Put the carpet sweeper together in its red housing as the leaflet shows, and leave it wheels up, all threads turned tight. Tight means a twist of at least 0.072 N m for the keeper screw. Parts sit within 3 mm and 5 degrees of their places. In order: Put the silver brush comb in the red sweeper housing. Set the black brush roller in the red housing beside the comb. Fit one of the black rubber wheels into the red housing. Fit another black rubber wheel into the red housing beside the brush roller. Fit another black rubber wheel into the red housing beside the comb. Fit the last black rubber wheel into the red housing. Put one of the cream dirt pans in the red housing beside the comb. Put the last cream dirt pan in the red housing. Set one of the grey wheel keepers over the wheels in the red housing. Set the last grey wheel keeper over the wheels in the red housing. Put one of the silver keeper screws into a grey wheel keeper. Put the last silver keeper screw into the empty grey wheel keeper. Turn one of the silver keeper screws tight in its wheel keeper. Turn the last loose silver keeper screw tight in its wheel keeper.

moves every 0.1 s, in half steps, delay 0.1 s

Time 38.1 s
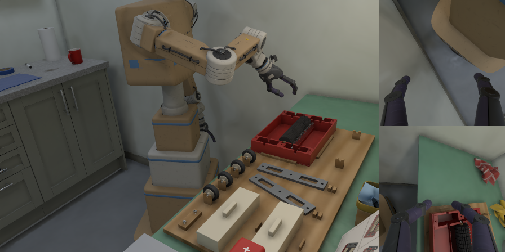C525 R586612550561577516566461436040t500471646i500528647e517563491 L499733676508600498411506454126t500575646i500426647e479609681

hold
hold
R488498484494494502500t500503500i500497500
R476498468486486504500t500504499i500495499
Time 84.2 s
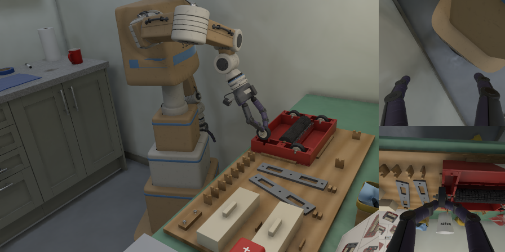C525 R551615487543584467561501580008t500487645i500511646e501527469 L499733676508600498411506454126t500575646i500426647e479609681

R508512514
hold
hold
hold
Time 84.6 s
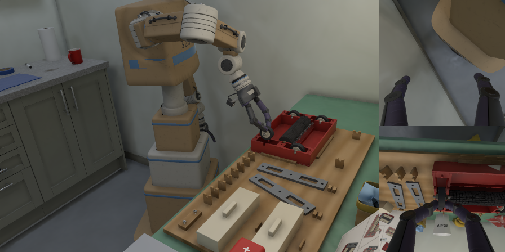C525 R552616488543584467560500580008t500487645i500511646e503528471 L499733676508600498411506454126t500575646i500426647e479609681

hold
hold
R496498500
hold
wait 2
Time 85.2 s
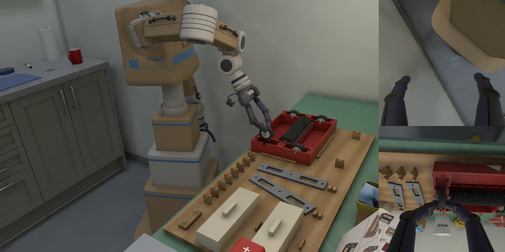C525 R552616488543584467560500580008t500487645i500511646e503528471 L499733676508600498411506454126t500575646i500426647e479609681

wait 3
R498508500
R498520500
R498526500
R498526500
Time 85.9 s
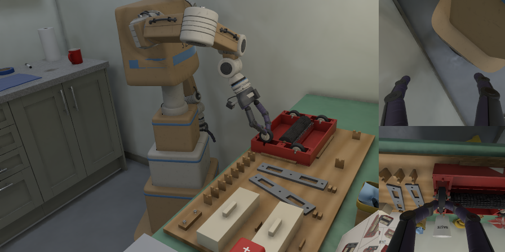C525 R552620487543584467560500580008t500487645i500511646e503531471 L499733676508600498411506454126t500575646i500426647e479609681

R496526500
R498522500
R498512500t500519491i500472484
hold
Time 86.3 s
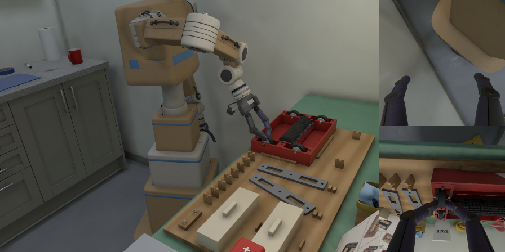C525 R552625487543584467560500580008t500487645i500512646e504534471 L499733676508600498411506454126t500575646i500426647e479609681

hold
R498498502
Rt500515494i500478489
Rt500505498i500492497
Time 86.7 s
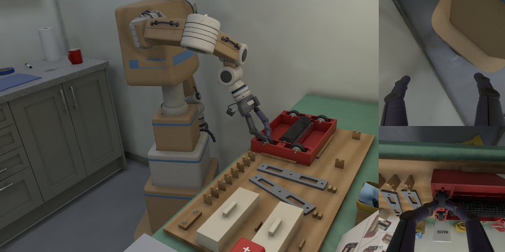C525 R552625487543584467560500580008t500487646i500512646e504535470 L499733676508600498411506454126t500575646i500426647e479609681

Rt500499500i500501500
Rt500497500i500503500
Rt500495500i500505500
Rt500494500i500507500
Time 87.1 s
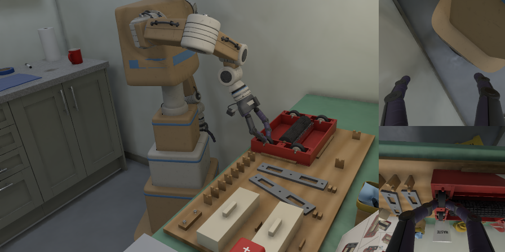C525 R552625487543584467560500580014t500483646i500515646e504535470 L499733676508600498411506454126t500575646i500426647e479609681

Rt500496500
Ri500503500
hold
hold
R498482500t500488500i500512500
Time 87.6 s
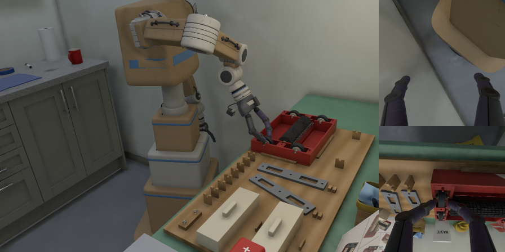C525 R552625487543584467560500580024t500480646i500520647e504535470 L499733676508600498411506454126t500575646i500426647e479609681

R498466500t500479500i500521500
R498452502
R498446502
R498450502
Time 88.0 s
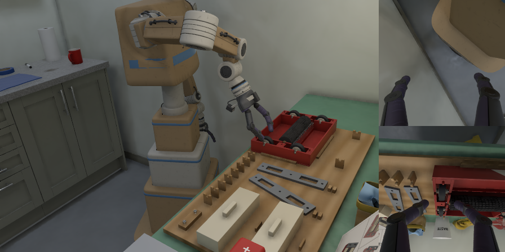C525 R552618487543584467560500580061t500460646i500538647e502529470 L499733676508600498411506454126t500575646i500426647e479609681

R498464500
R500480500
hold
hold
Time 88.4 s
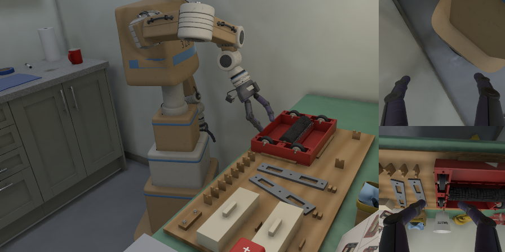C525 R552612487543584467560500580065t500459646i500540647e501527470 L499733676508600498411506454126t500575646i500426647e479609681

hold
R494496482e484496490
R490496462
R486496434
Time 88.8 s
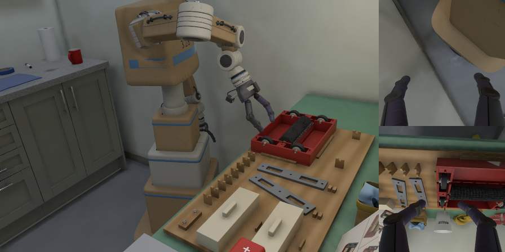C525 R551612484543584467560500580065t500459646i500540647e498526467 L499733676508600498411506454126t500575646i500426647e479609681

R484498414
R481498398
R479498388
R479496384
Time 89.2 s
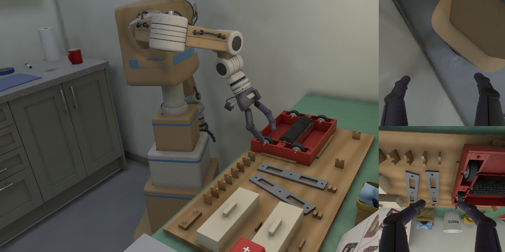C525 R548612463543584467561500580065t500459646i500541647e478531458 L499733676508600498411506454126t500575646i500426647e479609681

R479496382
R479496382
R477496382
R479496384
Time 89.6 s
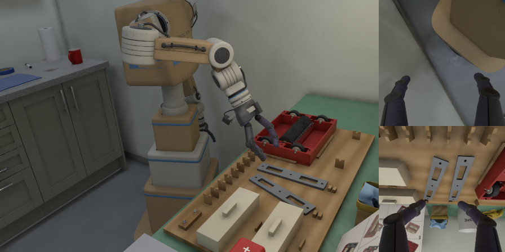C525 R543612436543584468560500580065t500459646i500541647e463536455 L499733676508600498411506454126t500575646i500426647e479609681

R479496382
R479496386e494500502
R479494386
R481494386
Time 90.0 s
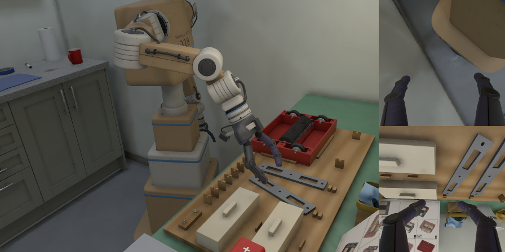C525 R540612414543584468560499580065t500459646i500541647e461536455 L499733676508600498411506454126t500575646i500426647e480609680

R479498386
R481498398
R484498414
R492506448
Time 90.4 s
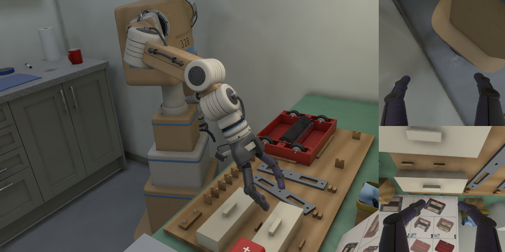C525 R536612392543584468560499580065t500459646i500541647e471537456 L499733676508600498411506454126t500575646i500426647e480609680

R496516474
R498514492
hold
hold
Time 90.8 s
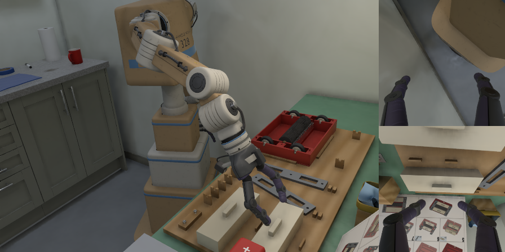C525 R536615388543584468560500580065t500459646i500541647e475540457 L499733676508600498411506454126t500575646i500426647e479609680

hold
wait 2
R500496506
hold
hold
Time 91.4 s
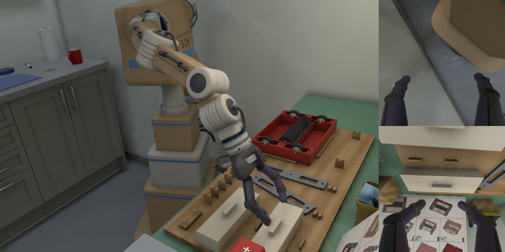C525 R536615389543584467560500580065t500459646i500541647e475540457 L499733676508600498411506454126t500575646i500426647e479609680

hold
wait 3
R496512500
R496528498
R498538500
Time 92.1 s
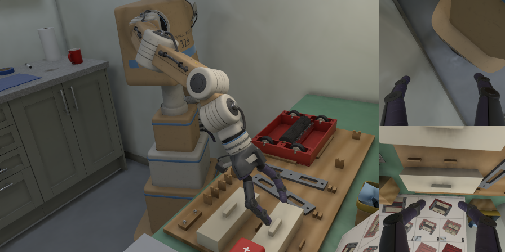C525 R536618388543584467560500580065t500459646i500541647e477542457 L499733676508600498411506454126t500575646i500426647e479609680

R498536500
R498532502
R498526502
R498512504
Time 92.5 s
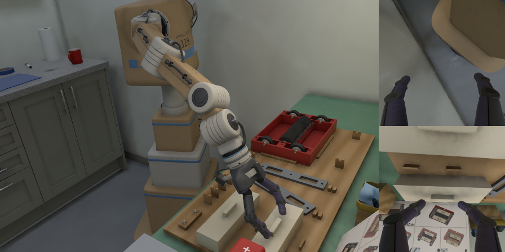C525 R536625388543584468560500580065t500459646i500541647e479547459 L499733676508600498411506454126t500575646i500426647e479609680

hold
hold
Rt500506500i500494500
Rt500512500i500488500
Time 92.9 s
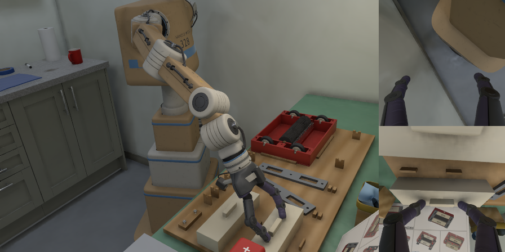C525 R536626388543584467560500580064t500460646i500540646e479547459 L499733676508600498411506454126t500575646i500426647e479609680

Rt500512500i500488500
Rt500503500i500497500
R498498502t500506499i500490498
Rt500515496i500476493
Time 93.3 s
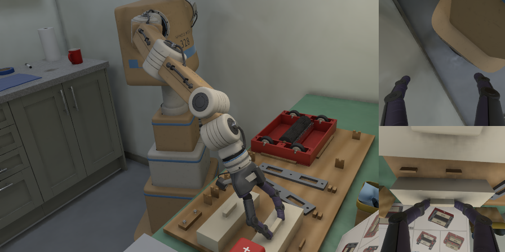C525 R536626388543584467560500580046t500469646i500532646e479547459 L499733676508600498411506454126t500575646i500426647e479609680

Rt500525491i500464486
Rt500524492
Rt500526491i500463486
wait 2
R498476502
R498456504
